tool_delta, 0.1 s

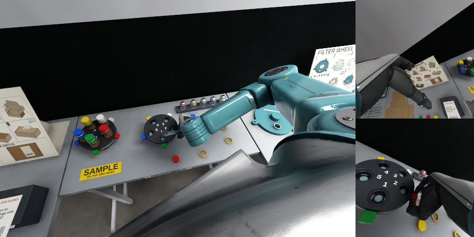R 9 528 318, -18 98 4, 10 -2 99, 7, tips 18 31 107, 18 61 108, 7 45 63. L -510 60 90, 0 100 0, 52 0 -85, 96, tips 15 12 123, 21 -106 124, 4 -106 125. Base. Head -31 54. Camera 588, 0 81 59, 100 0 0

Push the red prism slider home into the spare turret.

R501500498500500500499t500499500i500501500m500500500 L500500500 B500500500 E501500
